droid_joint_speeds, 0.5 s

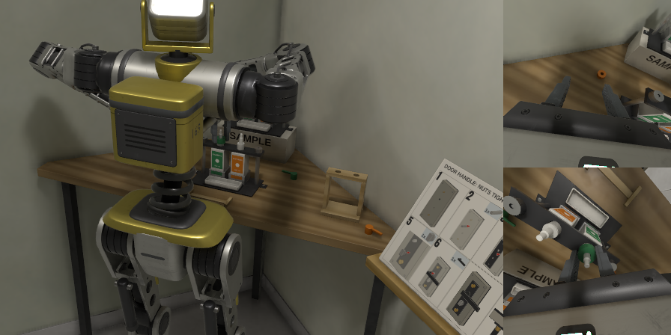R joints 91 -2 -112 70 99 -70 24, 457 53 142, 0 0 -100, -73 69 0, 31. L joints 77 59 -123 133 0 -81 -65, 408 253 139, 77 18 -62, 23 -97 0, 60. Torso joints 475. Base. Camera -1036 -500 848, 85 26 -45, 31 -95 5

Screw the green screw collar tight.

[0.07, -0.03, -0.10, 0.00, 0.11, 0.07, 2.01, 0.99, 0.01, 0.00, 0.00, 0.01, 0.01, 0.00, 0.00, 0.46, -0.002, 0.000, 0.000, 0.000]
